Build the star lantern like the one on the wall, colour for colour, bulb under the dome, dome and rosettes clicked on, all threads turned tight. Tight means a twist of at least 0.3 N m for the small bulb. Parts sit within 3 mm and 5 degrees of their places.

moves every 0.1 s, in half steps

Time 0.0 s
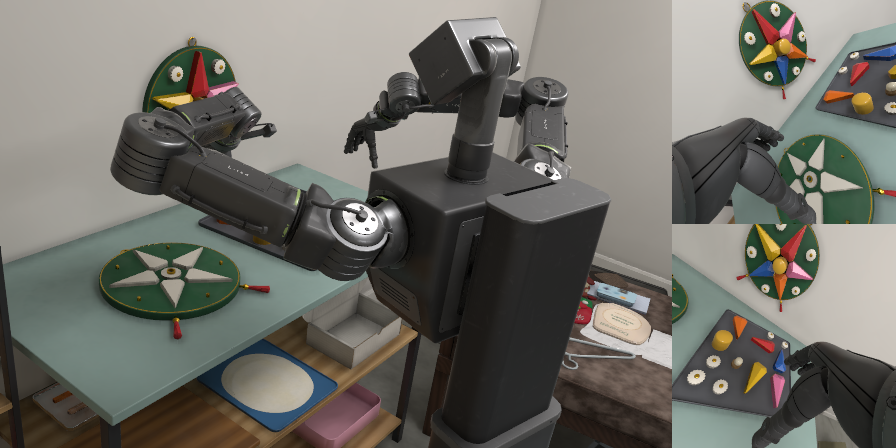C526 R530638632500600500440500580080t513490603i518589604m503590605r489590602l476588586e621592613 L455639577500600500559500420081t513510603i518411604m503410605r489410602l476412586e445590486

R502498498 L502498498
hold
Ri501500500r500491501l500498501
Rm501500500r500464495l502480506
Ri502500500m502500500r502446473l505455497 L500500498
Rr502456456l506448473
R500500498l503467461
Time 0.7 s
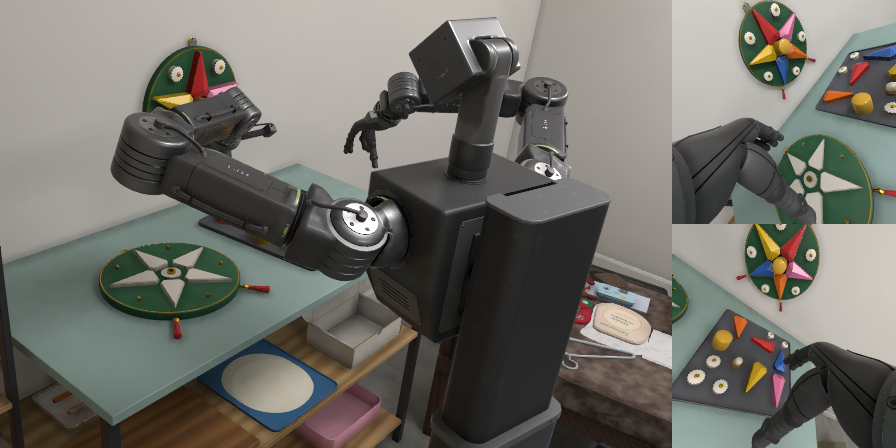C526 R530638632500600500441500580080t513490603i520589604m505590605r491536578l481543583e621592613 L455639578500600500559500420081t513510603i518411604m503410605r489410602l476412586e445590486

Rl502489470
Rl500500486
Ri500499500r500501495l501501495
Rt500505501i500492501m500495500r500501496 L509498489
L519498474
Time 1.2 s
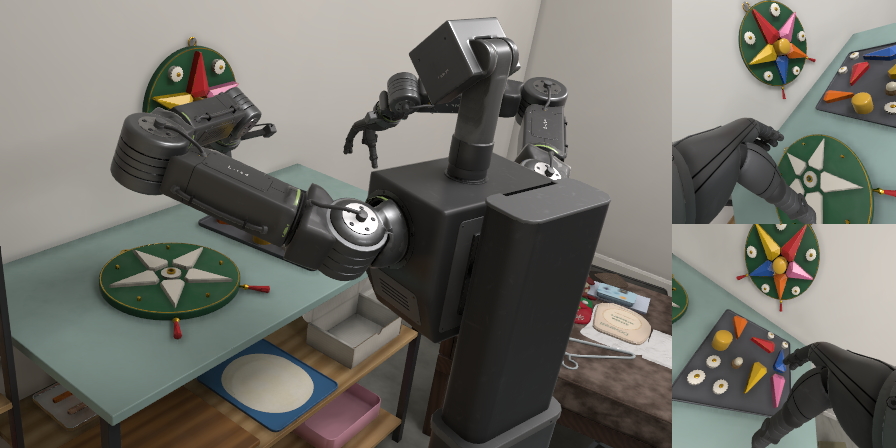C526 R530638632500600500441500580080t513490604i520586605m505589605r491534556l482533551e621592613 L455639577500600500560500420081t513510603i518411604m503410605r489410602l476412586e445590486

Ri500493501m500495500 L538498448
Rt500506500m500495500 L556498423e501490452
Ri500499500m500495500 L568498405e507478438
R502498496500498500500t500508501i500497500l500500499 L575498397e511470435
R502498498t501521501i500490501m500490500r500500498l500500498 L568500407e510480443
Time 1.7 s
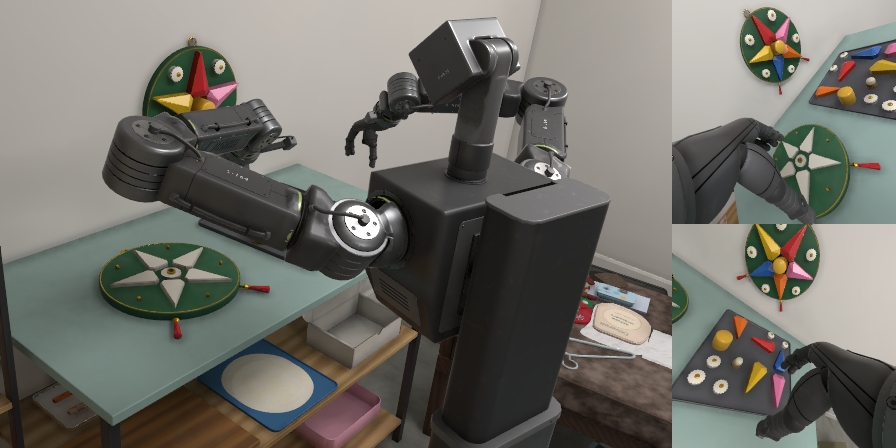C526 R530638632500600500440500580067t513499604i520579606m505580605r491534556l482533550e621592613 L467639561499600501560501420081t513510603i518411604m503410605r489410602l476412586e446588474

Rt500499500i500501500m500499500r501500500l500499500 L554500425e510484459
Rr500500501l500500501 L535500451e507490475
Rt499489499r500500501l500500501 Le503492488
hold
hold
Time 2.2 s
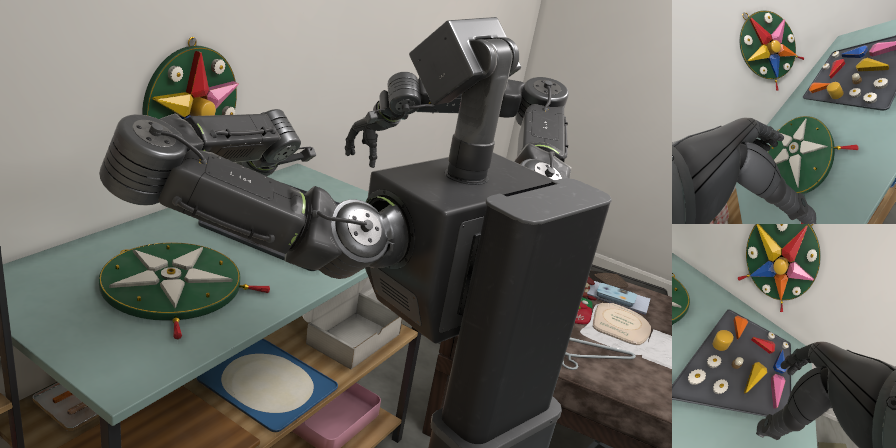C526 R530638632500600500440500580068t512499605i520580606m505579605r492534556l482533550e621592613 L474639551500600500560500420081t513510603i518411604m503410605r489410602l476412586e447586468

hold
hold
hold
R502496496 L502498496
hold
hold
L502498498
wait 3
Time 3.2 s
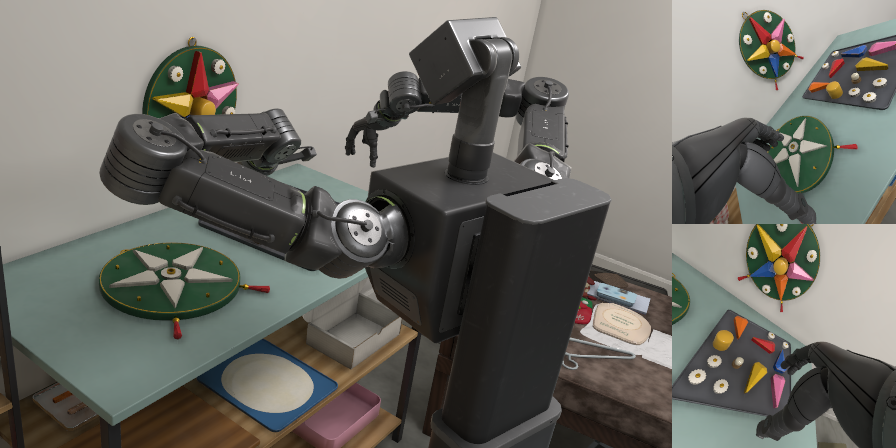C526 R531638632500600500440500580068t512499605i520580606m505579605r492534556l482533550e621592613 L474638551500600500560500420081t513510603i518411604m503410605r489410602l476412586e447585468

B500499505
B500496512
B500494521
B499492529
B499489537
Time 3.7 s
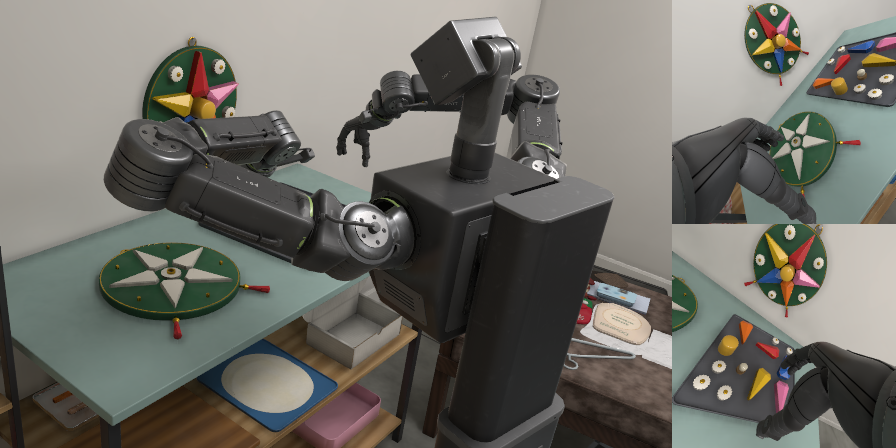C526 R525638630500600500435500576068t512499605i520580606m505579605r492534556l482533550e616592617 L473638547500600500564500423081t513510603i518411604m503410605r489410602l476412586e451585462

B499487544
B500485551
B500483558
B499481564
B499480568
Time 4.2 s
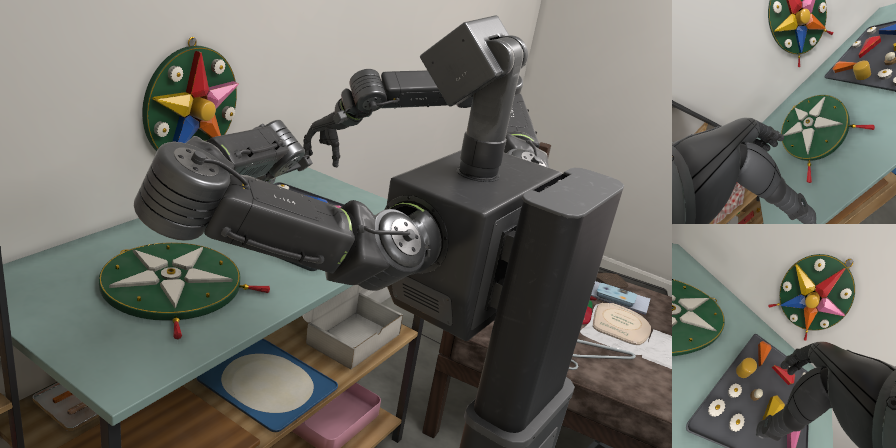C526 R505638624500600500421500562068t512499605i520580606m505579605r492534556l482533550e598592629 L472639531500600500578500438081t513510603i518411604m503410605r489410602l476412586e467585444

B500479572
B500478576
B500477580
B500476582
B500476583
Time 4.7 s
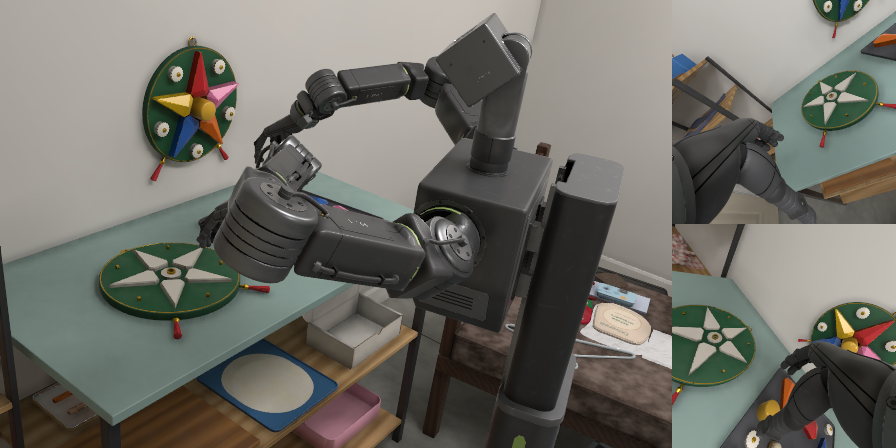C526 R480638607500600500407500536068t512499605i520580606m505579605r492534556l482533550e568592638 L475638509500600500593500463081t513510603i518411604m503410605r489410602l476412586e495585424

B499476583
B499476582
B500477581
B500477579
B500478576
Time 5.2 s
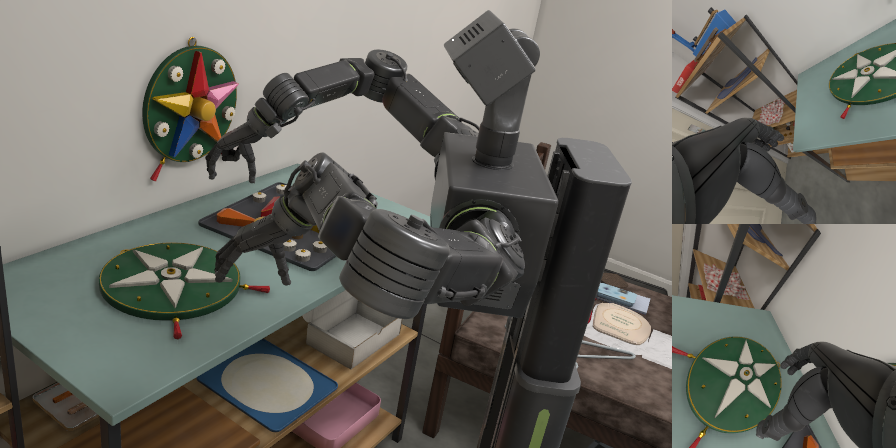C526 R461638583500600500400500506068t512499605i520580606m505579605r492534556l482533550e534592639 L485638487500600500600500493081t513510603i518411604m503410605r489410602l476412586e531585413

B500479572
B500481567
B499482562
B499484556
B499485550
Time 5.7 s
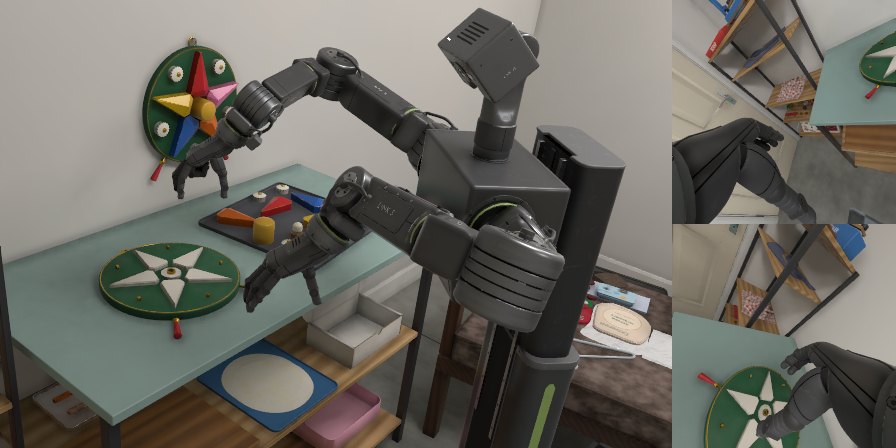C526 R451638559500600500402500482068t512499605i520580606m505579605r492534556l482533550e508592632 L498638473500600500598500517081t513510603i518411604m503410605r489410602l476412586e560586412

B500487543
B500490536
B500493527
B499495519
B499497511
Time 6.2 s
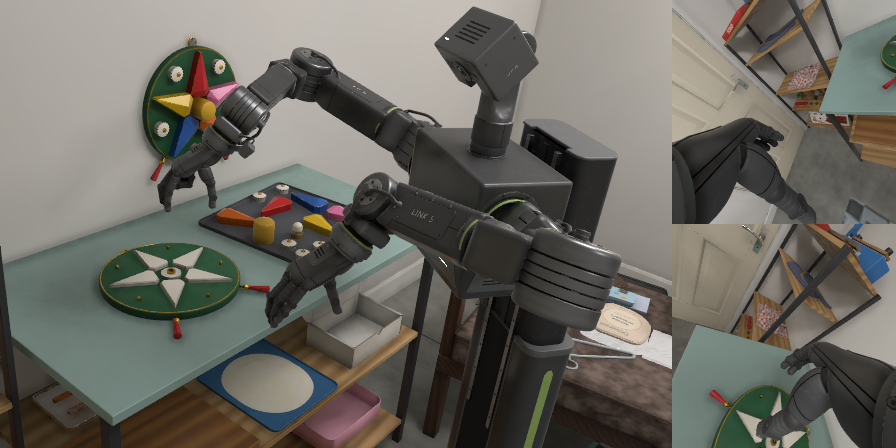C526 R448638547500600500405501470068t512499605i520580606m505579605r492534556l482533550e496592626 L505639467500600500596500530081t513510603i518411604m503410605r489410602l476412586e575585414

hold
hold
hold
R502500500
hold
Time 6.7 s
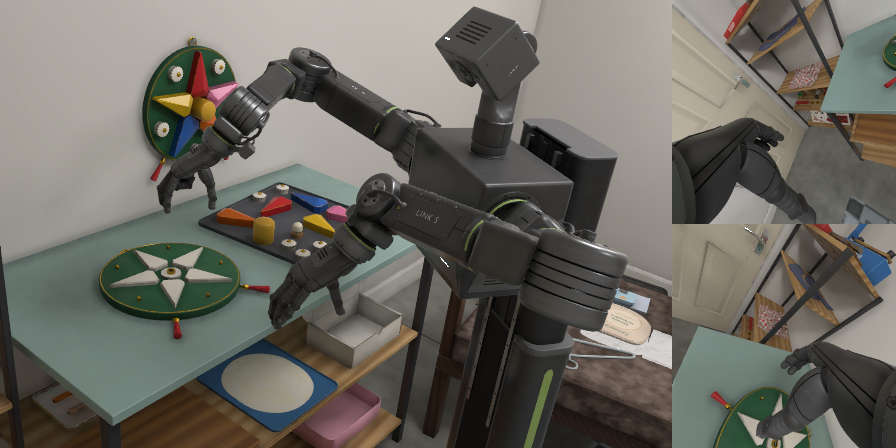C526 R448638546500600500405500469068t512499605i520580606m505579605r492534556l482533550e495592626 L506639467500600500595500530081t513510603i518411604m503410605r489410602l476412586e576585414

hold
hold
hold
R506506517500504498500t500501500
R510514537500506496500t500505501i500498500m500497500
R511526570503508490500t501520500i500491500m500490499r500500498l500500498
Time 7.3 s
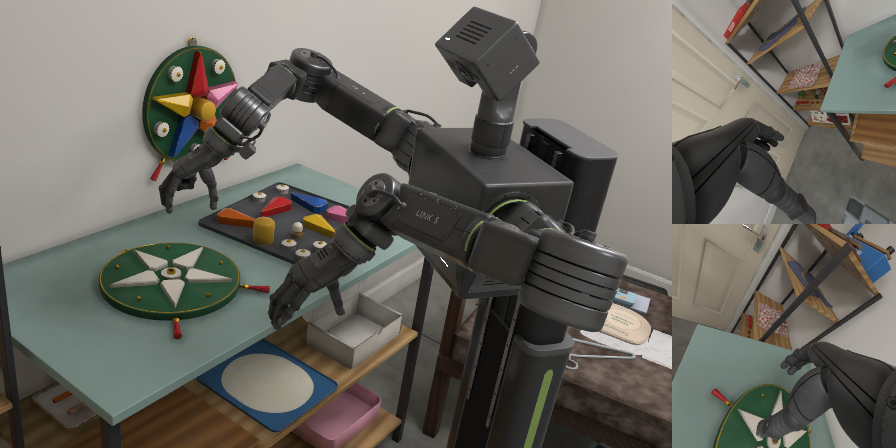C526 R449639549501600500404501471066t512500605i520579606m505579605r492534556l482533550e496593628 L506639467500600500595500530081t513510603i518411604m503410605r489410602l476412586e576585414

R510536598506506485500t500503500i500497500m500496500r500500499l501500500
R509548622506506481500t500503500i500498500m500497500
R512554636506506477500t500507499i500494500m500495500r500501498l500500498
R517558645506510477500t500498499i500501500m500499500r500500501l500500501
R523558647504518478500t500507499i500496500m500495500r500501500l500500499
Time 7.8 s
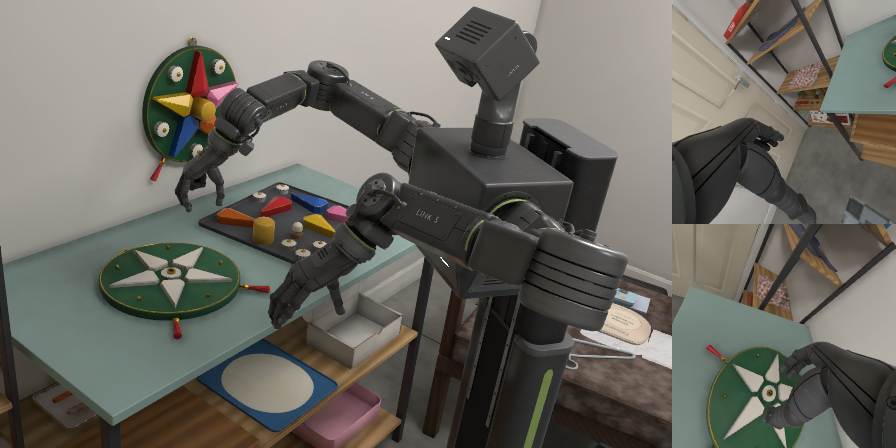C526 R451650575516599504404516476046t513512605i520571606m505570605r492534554l482533549e508603643 L506638467500600500595500530081t513510603i518411604m503410605r489410602l476412586e576586414

R535558644504530484500t500495499i500500499m500501500r500500502l500500501
R547556642503544490500t500499500i500499499m500499500
R562556637502562496500t500499500i500501500m500499500l500500501
R573554630502576502500i500497500m500498500
R582550619503586508500t500505500
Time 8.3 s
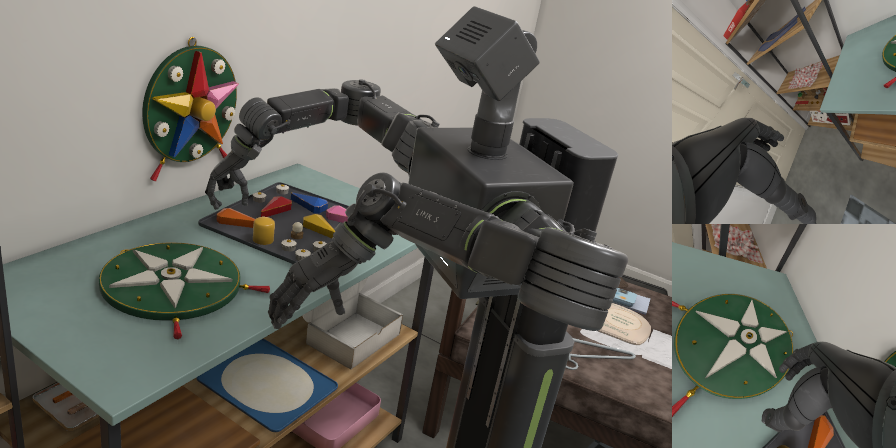C526 R462663607523597496404523512047t513510604i520571605m505569605r492534556l482533550e530615657 L506638467500600500595500530081t513510603i518411604m503410605r489410602l476412586e576586414

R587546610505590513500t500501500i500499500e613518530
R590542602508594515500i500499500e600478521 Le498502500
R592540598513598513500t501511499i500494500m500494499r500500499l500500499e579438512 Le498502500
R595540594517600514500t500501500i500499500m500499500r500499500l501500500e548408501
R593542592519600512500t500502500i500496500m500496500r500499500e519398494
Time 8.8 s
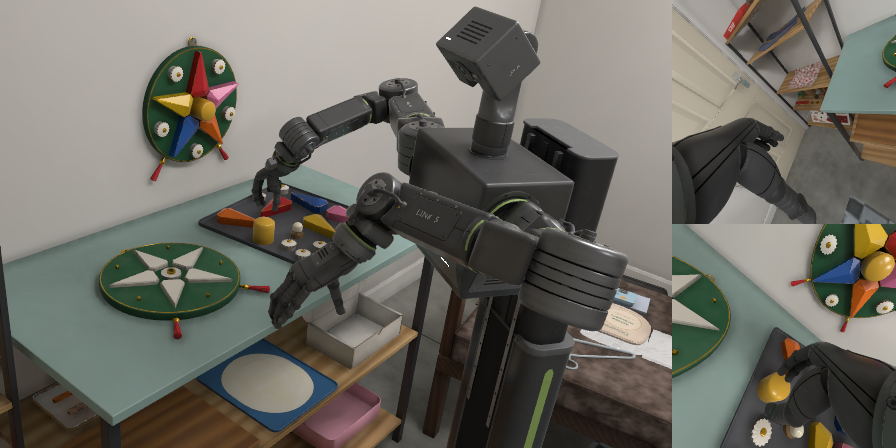C526 R481673630508599491435512575035t513518604i520566605m505565605r492534555l482533550e552609662 L506638467500600500595500530081t513510603i518411604m503410605r489410602l476412586e575586414

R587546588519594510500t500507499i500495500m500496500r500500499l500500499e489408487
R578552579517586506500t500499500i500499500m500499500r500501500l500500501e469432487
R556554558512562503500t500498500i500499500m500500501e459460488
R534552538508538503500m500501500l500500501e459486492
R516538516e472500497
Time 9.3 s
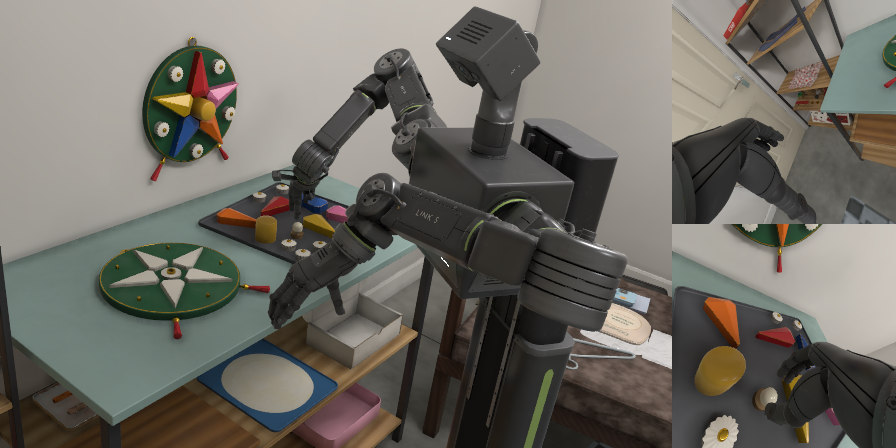C526 R496684646500600499485501599035t513516604i520564605m505564605r492534556l482533551e548595659 L506638467500600500595500530081t513510603i518411604m503410605r489410602l476412586e575586414

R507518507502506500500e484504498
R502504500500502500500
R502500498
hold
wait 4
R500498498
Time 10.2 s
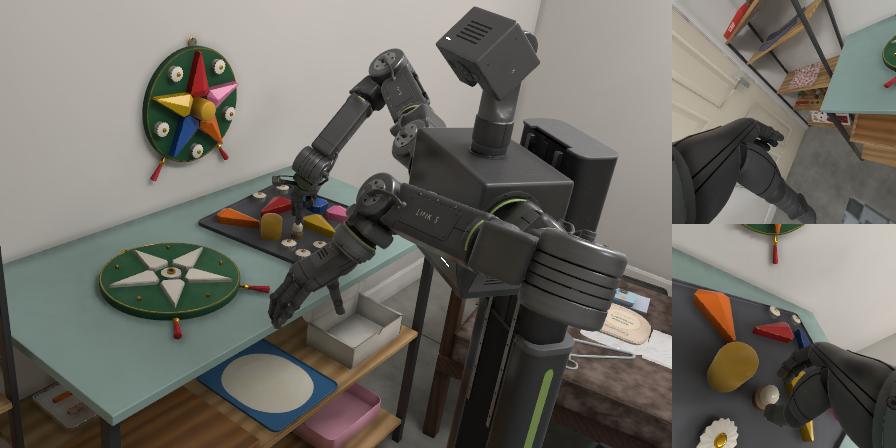C526 R497687647500600500488500599035t513515604i520563605m505563605r492534556l482533550e546596659 L506638467500600500595500530081t513510603i518411604m503410605r489410602l476412586e576586414

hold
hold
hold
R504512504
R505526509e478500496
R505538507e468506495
